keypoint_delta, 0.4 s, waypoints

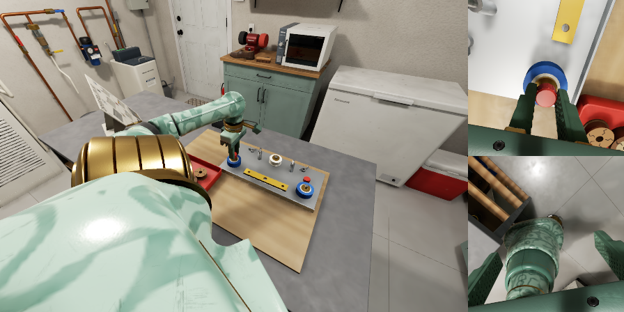R 368 412 -94, 0 100 0, 44 0 -90, 110. L 0 493 553, 1 100 -1, -51 0 -86, 23. Base. Head 64 42. Camera 575, 0 68 74, 100 0 0

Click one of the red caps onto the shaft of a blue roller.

R500500500 L499516500513499520489499480
